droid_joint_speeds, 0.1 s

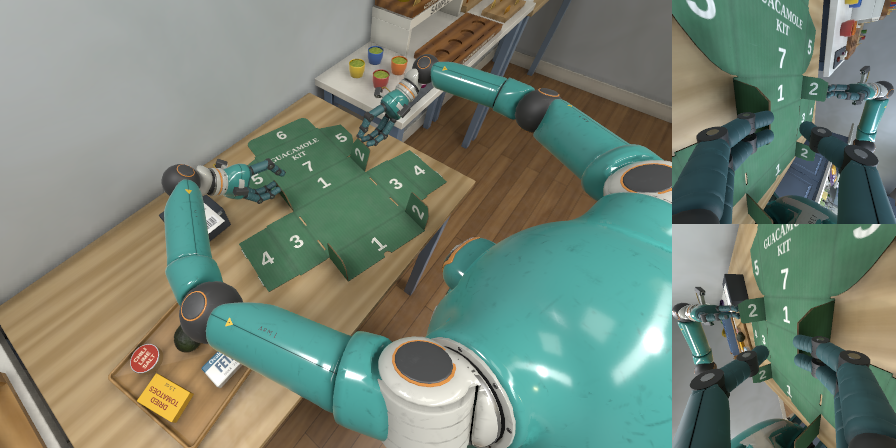R joints 80 49 -53 54 -50 75 -82, 620 -131 926, -2 83 -56, 1 -56 -83, 27, tips 0 -26 145, 12 18 145, -12 19 145. L joints 77 50 -46 54 -54 76 -81, 621 154 926, 1 -84 -55, 0 -55 84, 28, tips 0 26 145, 12 -19 145, -12 -19 146. Torso joints 443. Base. Camera 72 340 1564, 46 -31 -83, -57 -82 -1

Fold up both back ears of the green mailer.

[-0.01, -0.02, 0.00, 0.04, -0.02, -0.05, 0.03, 0.72, 0.000, 0.000, 0.000, 0.000, 0.018, -0.001, 0.000, 0.017, -0.002, 0.06, 0.02, -0.06, 0.10, -0.09, -0.05, 0.12, 0.72, 0.000, 0.000, 0.000, 0.000, -0.010, 0.000, 0.000, -0.019, 0.000, -0.001, 0.000, 0.000, 0.00]
